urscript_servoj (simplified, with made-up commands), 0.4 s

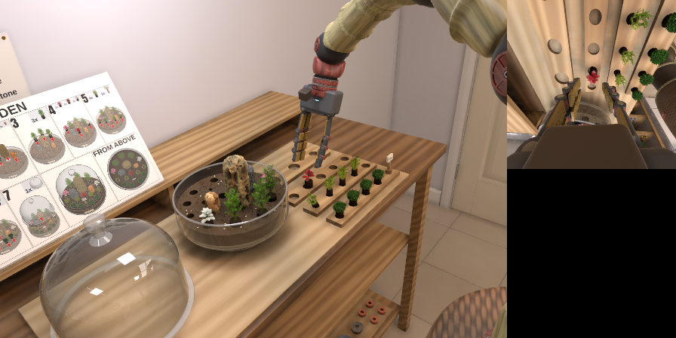R joints 53 34 23 67 19 65 43, 501 -485 110, 15 28 -95, -96 28 -7, 46. Torso joints 247. Camera 223 422 644, 38 -77 -51, -92 -39 -9
servoj([0.9217, 0.5911, 0.4013, 1.1649, 0.3264, 1.1375, 0.7565])
rq_move(166)
set_torso([0.247])

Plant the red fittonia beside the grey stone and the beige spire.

servoj([0.8137, 0.5023, 0.4400, 1.2461, 0.0549, 0.9650, 0.8560])
